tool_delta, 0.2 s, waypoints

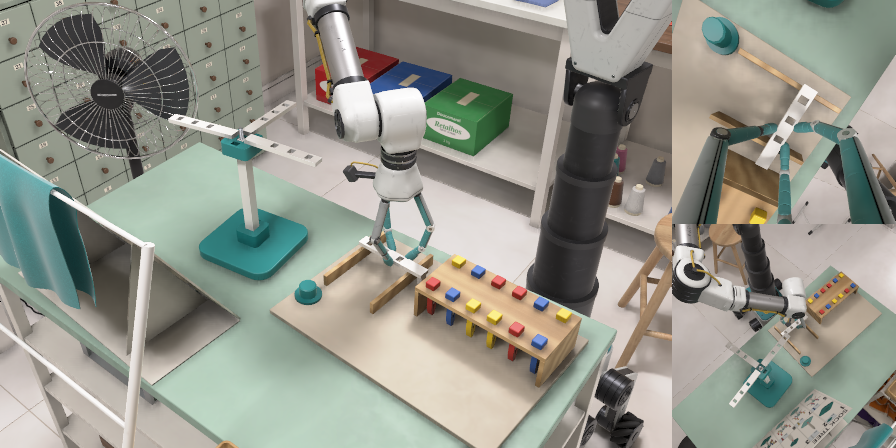R 88 858 1019, 0 100 0, 67 0 74, 27, tips 0 -17 200, 17 12 200, -18 12 200. Base. Camera 907, -2 61 79, 100 2 0

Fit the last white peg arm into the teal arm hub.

R508494386500500499486t500520493i490486495m508487496 B500501500
